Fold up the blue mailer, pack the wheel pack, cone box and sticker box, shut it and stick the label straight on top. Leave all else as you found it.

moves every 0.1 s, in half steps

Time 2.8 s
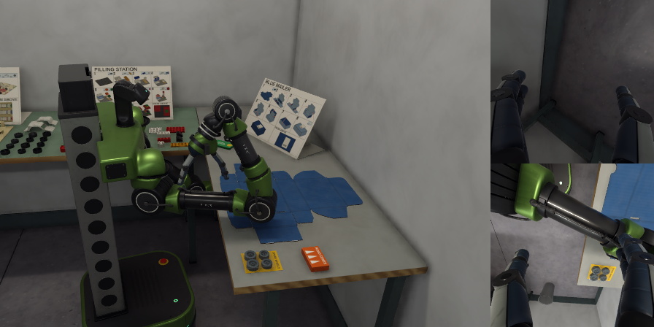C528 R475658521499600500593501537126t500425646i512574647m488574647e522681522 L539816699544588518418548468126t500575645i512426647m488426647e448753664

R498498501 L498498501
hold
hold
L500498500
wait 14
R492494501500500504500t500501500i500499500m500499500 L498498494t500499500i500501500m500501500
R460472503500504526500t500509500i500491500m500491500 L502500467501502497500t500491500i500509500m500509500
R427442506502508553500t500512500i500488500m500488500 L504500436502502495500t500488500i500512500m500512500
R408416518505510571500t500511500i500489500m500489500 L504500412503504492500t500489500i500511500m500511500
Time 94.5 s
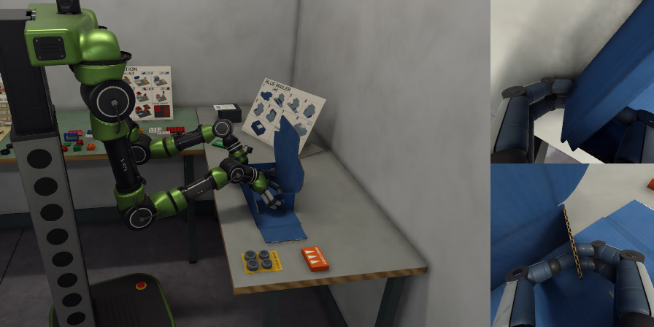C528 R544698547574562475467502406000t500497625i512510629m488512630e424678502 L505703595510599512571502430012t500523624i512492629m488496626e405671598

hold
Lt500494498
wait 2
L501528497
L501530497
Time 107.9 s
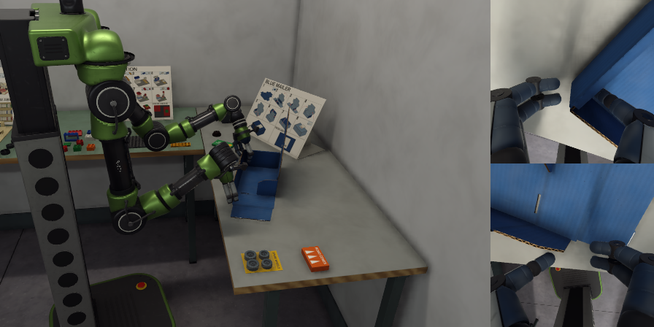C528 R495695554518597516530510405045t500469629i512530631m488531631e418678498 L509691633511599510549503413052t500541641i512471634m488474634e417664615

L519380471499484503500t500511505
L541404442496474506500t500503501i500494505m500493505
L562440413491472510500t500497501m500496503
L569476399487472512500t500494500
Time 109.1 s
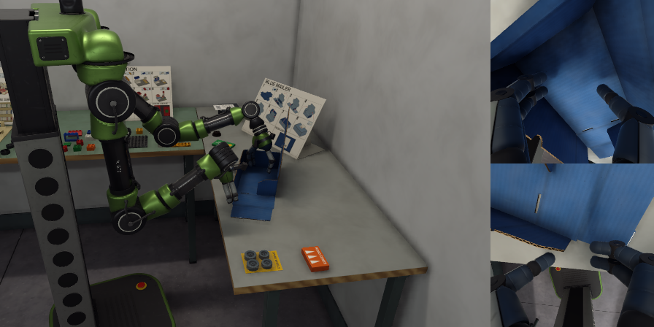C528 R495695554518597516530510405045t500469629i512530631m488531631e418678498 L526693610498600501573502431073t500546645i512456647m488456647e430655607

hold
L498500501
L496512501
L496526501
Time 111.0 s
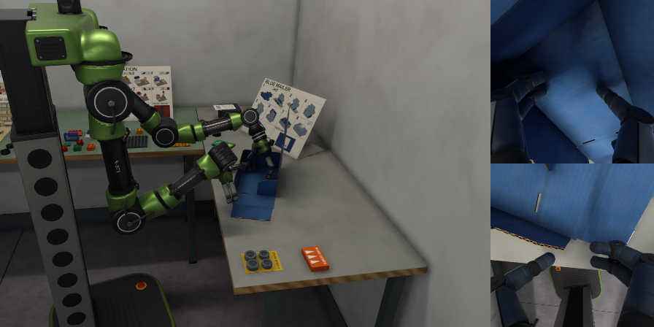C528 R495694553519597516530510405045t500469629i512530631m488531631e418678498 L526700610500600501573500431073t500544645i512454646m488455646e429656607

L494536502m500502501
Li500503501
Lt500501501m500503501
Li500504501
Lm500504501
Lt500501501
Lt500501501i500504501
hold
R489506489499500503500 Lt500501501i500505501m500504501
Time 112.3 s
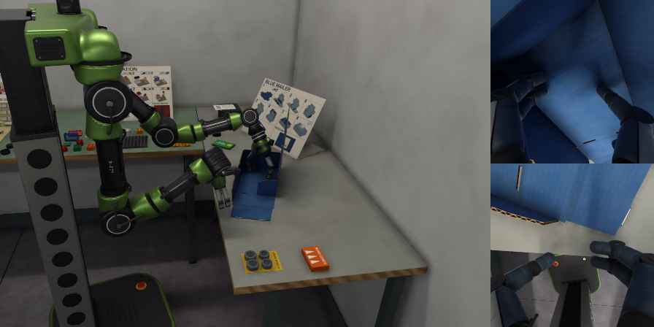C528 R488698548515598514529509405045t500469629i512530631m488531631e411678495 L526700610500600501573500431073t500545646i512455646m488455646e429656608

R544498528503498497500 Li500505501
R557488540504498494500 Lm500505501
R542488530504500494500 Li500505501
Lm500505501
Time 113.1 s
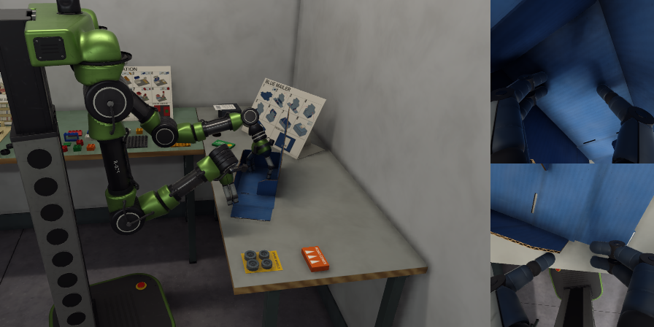C528 R495696553518597516529510405045t500469629i512530631m488531631e418678498 L526700610500600501573501431073t500545645i512456647m488456647e430656607

hold
R505504502
R507504501 Lm500505501
Lt500500501
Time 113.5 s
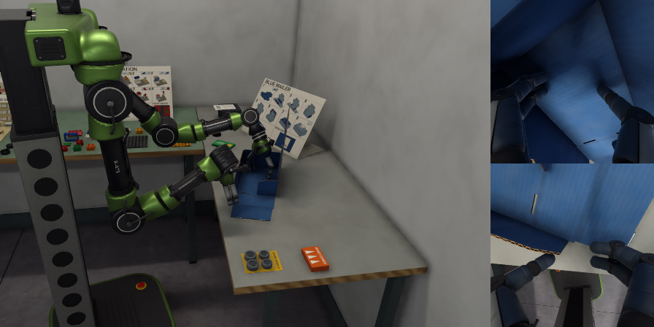C528 R496696553519597516529510405045t500469629i512530631m488531631e418678498 L526700610499600501573501431072t500546645i512456647m488456647e430656607

hold
hold
R526504505499500503500
R551506508500502504500 Li500506500
R570504508502506510500
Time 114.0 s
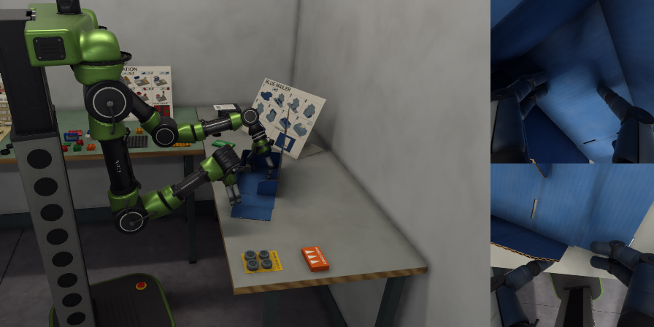C528 R498696553518597516529510405045t500469629i512530631m488531631e421678499 L526700610500600501573501431072t500546645i512456647m488456647e430656607

R574502507503512518500
R571500517505516524500 Li500505500
R567500527506520526500 Lt500499501
R551500546506518526500 Lm500504500
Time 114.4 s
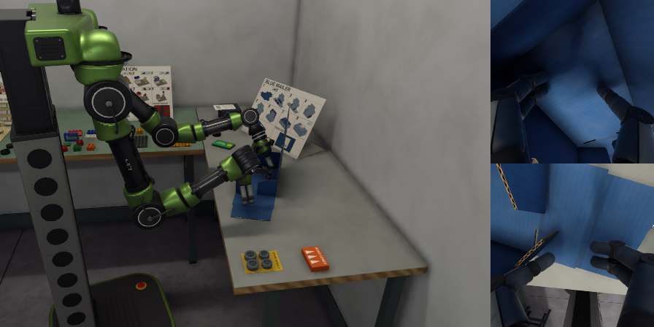C528 R511697556507598518520516403045t500469629i512530631m488531631e435676503 L526700610500600501573501431072t500546645i512456647m488456647e430656607

R534502557505518524500
R521502567505516522500
R511504569503514518500
R495504567504512516500 Li500506500
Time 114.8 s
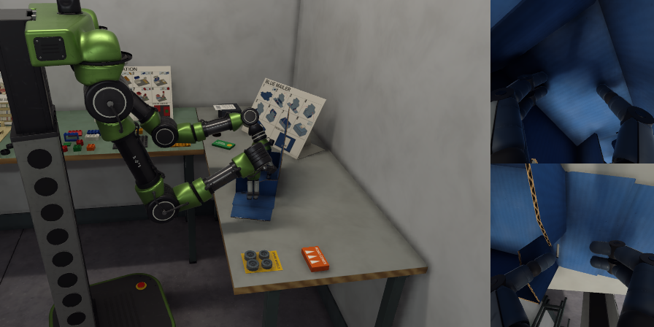C528 R515697566496598520508520402045t500469629i512530631m488531631e443673508 L526700610500600501573500431072t500545646i512456646m488455646e429656608

R478506563503510514500 Lm500505501
R466506559503510514500
R461506554503510512500 Lm500506501
R473504539t500499501
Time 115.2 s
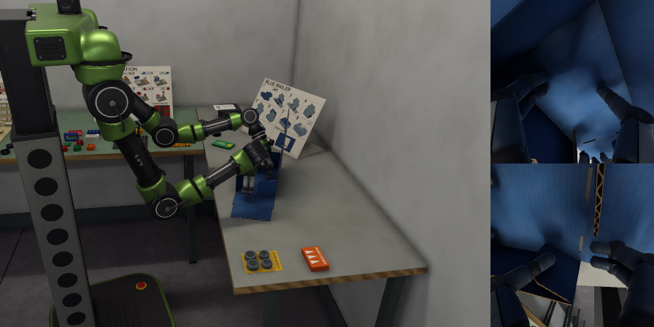C528 R510697576489597522500522403045t500469629i512530631m488531631e443673510 L526700610500600500573500431072t500545646i512456646m488455646e429656608

hold
R499502507501500502500
R501502502
hold
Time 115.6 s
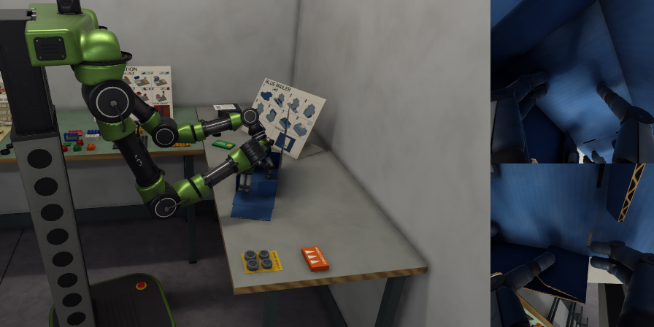C528 R508697579488597523498523403046t500468630i512530631m488531631e442673511 L526700610500600500573500431072t500545646i512456646m488456646e429656608

R504496499
R514466497t500500499
R522428491501500497500
R520398481508500488500 Lm500506501
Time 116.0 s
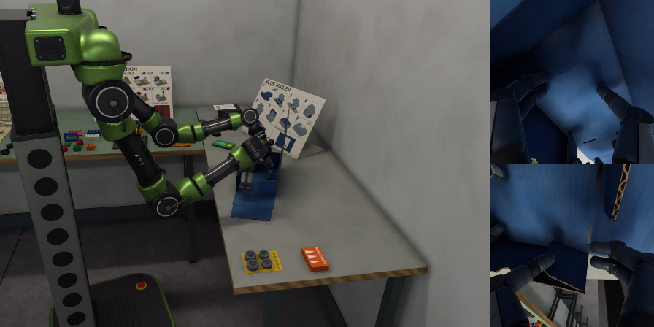C528 R509692578488597523498523403046t500468630i512530631m488531631e444673512 L526700610500600500573500431072t500545646i512456646m488456646e429656608

R507396465513502478500
R492432432516506474500 Li500506501
R483478403514510475500 Lt500499500
R480524385511512485500 Lm500507501
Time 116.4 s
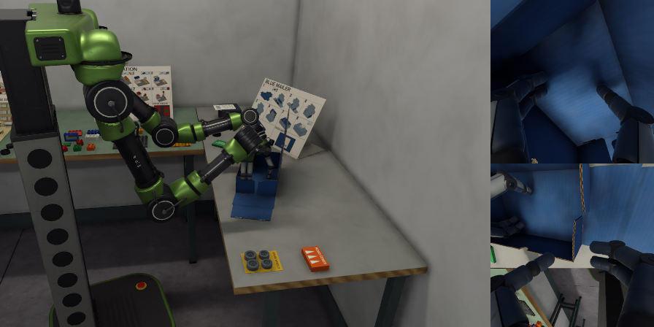C528 R510679571500595530499530405046t500468629i512530631m488531631e440675507 L526700610500600500573500431072t500545646i512456646m488456646e429656608

R481552383505512491500
R485570388503512501500
R485580394501514504500 Lt500499501
R489588399503514507500
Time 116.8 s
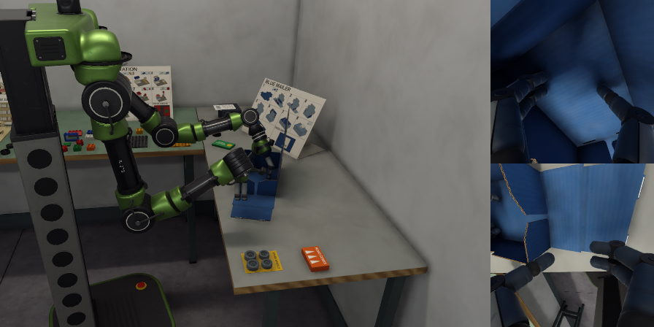C528 R506689549507594534493535407046t500468629i512530631m488531631e425678499 L526700610500600501573501431072t500545645i512456646m488456646e430656607

R490590411503512507500 Lm500507502
R495566439
R499536470500502504500
Lm500507501
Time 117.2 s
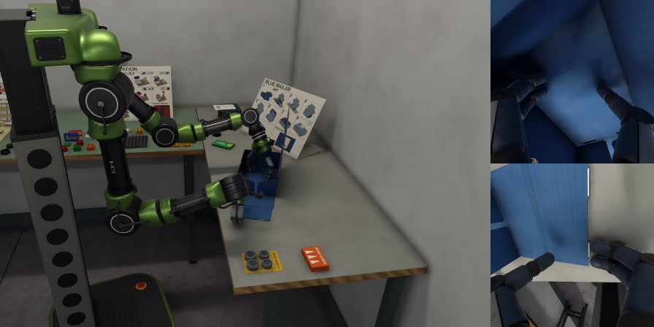C528 R505700537505593536487536408046t500468629i512530631m488531631e417678497 L526700610500600501573501431072t500545645i512456647m488456647e430656607

hold
Li500505500
hold
R503506501
R503510501
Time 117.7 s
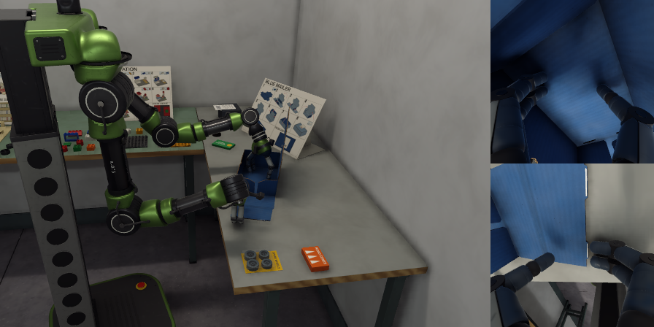C528 R505701537505593536487536408046t500468629i512530631m488531631e418678497 L526700610500600501573501431072t500545645i512457647m488456647e430656607

R501512502 Li500504500
R501514502 Lt500498501
R501514502
R503514501
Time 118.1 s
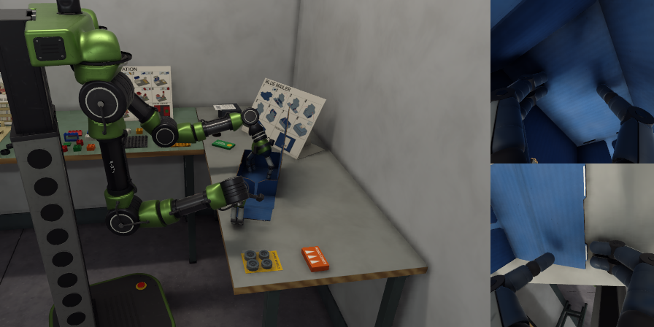C528 R505702536505593535487536408045t500468629i512530630m488530630e417678497 L526700610500600501573501431072t500545645i512457647m488456647e430656608

R503500501 Lm500507500
Li500503500
Rm500501501
hold
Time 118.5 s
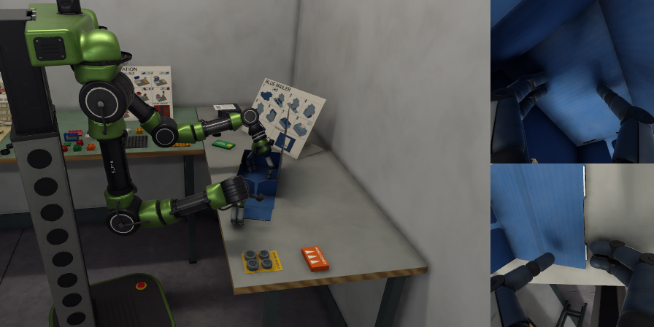C528 R505702536505593535487536407045t500468629i512530631m488531631e417678497 L526700610500600501573500431072t500545646i512457646m488455646e429656608

hold
Li500503501
R501502504
R504502509 Li500502501m500508501
R503504514
R504504516
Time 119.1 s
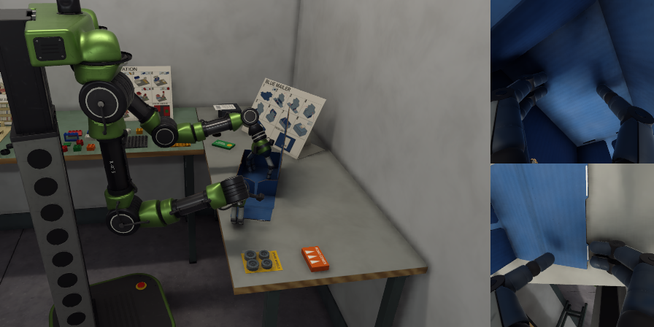C528 R505702537505593535487536408046t500468629i512530631m488531631e417678497 L526700610500600501573500431072t500545646i512457646m488455646e429656608

R504502516
R504502516
R503502501
R502502499500500500500i500497500m500497500 Lm500509501
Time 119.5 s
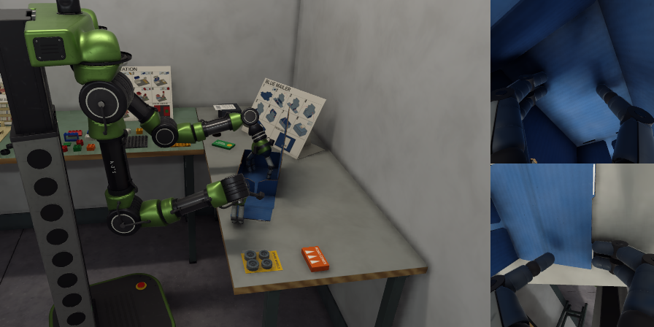C528 R505702539505594535487535407048t500468629i512533631m488533631e418678497 L526700610500600501573500431072t500545646i512456647m488455646e429656608

Rm500496499
Ri500497499
Rm500497499 Li500502500
hold
R502502506 Lt500499500i500501500
R504502509500502500500i500497500m500497500 Lm500510500
R504502511
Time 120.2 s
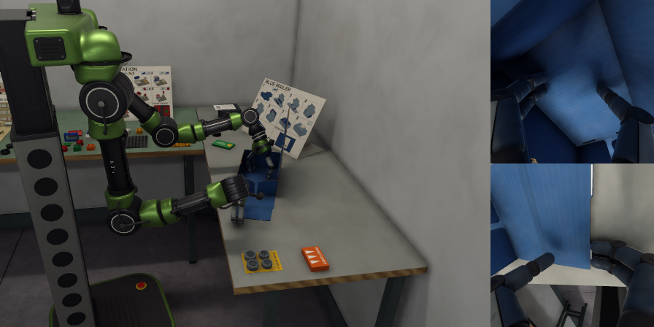C528 R505702538505594535487535407047t500468629i512532631m488532631e417678497 L526700610500600501573501431072t500545645i512457646m488455646e430656608

Lt500499501m500510501
R504498509i500495499m500495499 Li500501501
R504494509 L496538501
R504490509m500494499 Lt500500501
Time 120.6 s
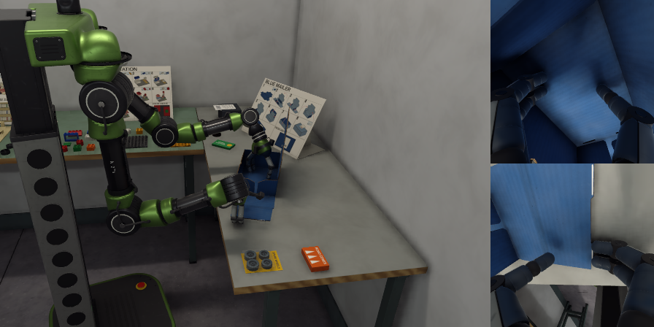C528 R505702538505594535486535407048t500468629i512533631m488533631e418678497 L526700610500600501573501431072t500545645i512456647m488455646e430656608

R504488509i500494498
R503484512i500493498m500493498 Lm500511501
R503478514m500492498
R505472517i500492498
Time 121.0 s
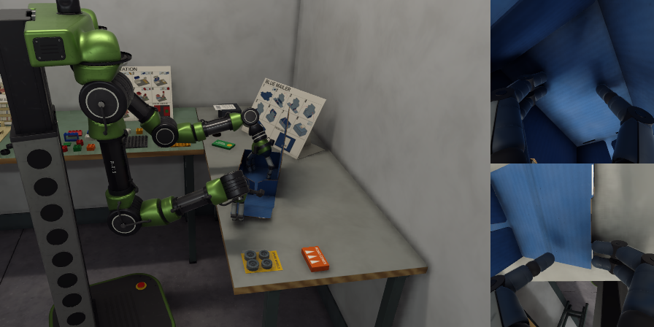C528 R505699539505594535486535407048t500468629i512533631m488533631e418678497 L526700610500600501573501431072t500544645i512456647m488455647e430656608

R504470520m500491498 Lm500512501
R505472524i500492498 Lt500501501m500512500
R506474526i500491498m500491498
R505476528503500501500m500491499
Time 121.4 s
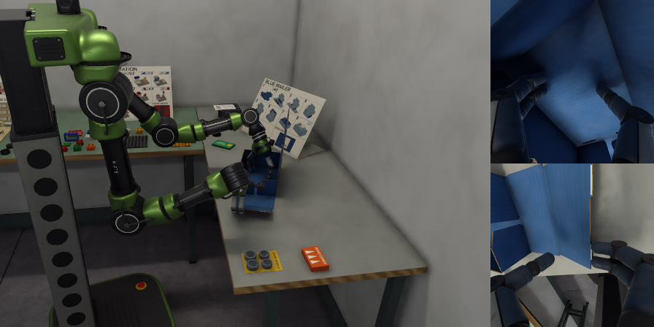C528 R505694540505594534486535407047t500468629i512532630m488532630e421678497 L526700610500600501573501431072t500545645i512456647m488455647e430656608

R506478532m500491499 Lm500512500
R507480534i500492499m500491500 Lm500512500
R507484534i500493500
R503496512i500495501 Li500500501m500512500
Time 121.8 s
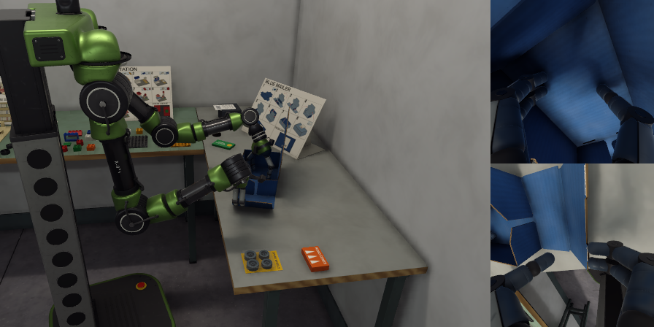C528 R506688544505594535486535407041t500468629i512526628m488526628e424678498 L526700610500600501573501431072t500545646i512457647m488456647e430656608

R497510477i500498502m500497502 Li500499500
R495532457i500501502m500500502 Lm500512500
R496552458i500503501m500502502
R498566473i500505501m500505501
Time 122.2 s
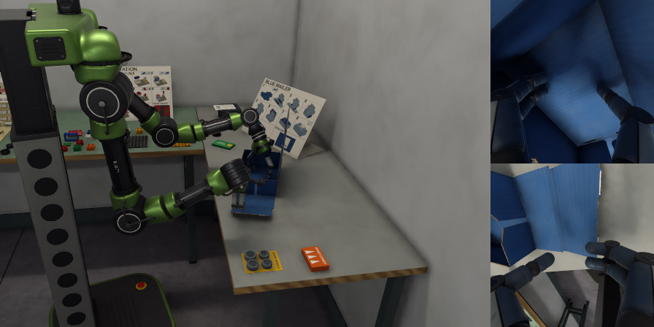C528 R505691539505593536486536408040t500468629i512525630m488524630e421678497 L526700610500600500573500431072t500545646i512457646m488456646e429656608

R501572487i500505500m500506500 L496538501
R502558495i500504500
R502534499i500502500 Li500498501
R503514501m500501500
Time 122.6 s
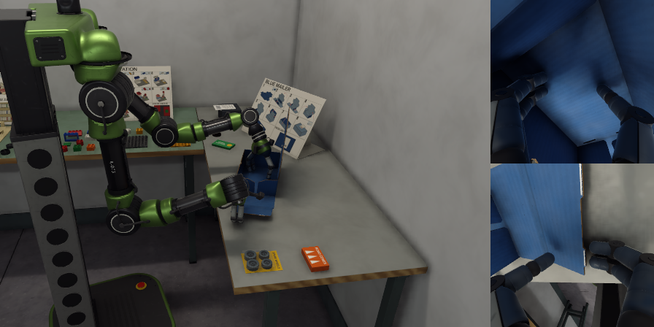C528 R505701537505593536486536408045t500468629i512530630m488530630e417678497 L526700610500600500573500431072t500545646i512457646m488456646e429656608

hold
hold
R502502506 Li500498501m500511501
R506502519
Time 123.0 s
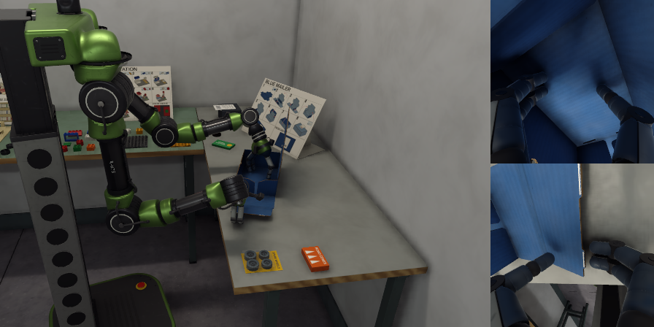C528 R505702538505593536486536408045t500468629i512530630m488530630e417678497 L526700610500600501573500431071t500545646i512457646m488456646e429656608

R508500536499500498500 Li500498501
R511488549
R511472554 Lt500501500i500497501
R510452546
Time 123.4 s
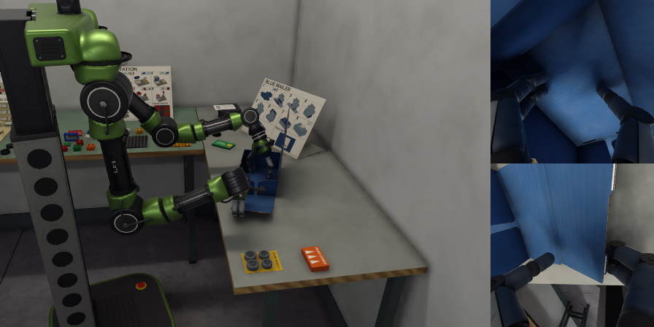C528 R506699545506593535486536408045t500468629i512530630m488530630e419678497 L526700610500600501573501431071t500545645i512457647m488456647e430656608

R508440536 Lm500510500
R506434532
R508434536 Li500497500
R508436542
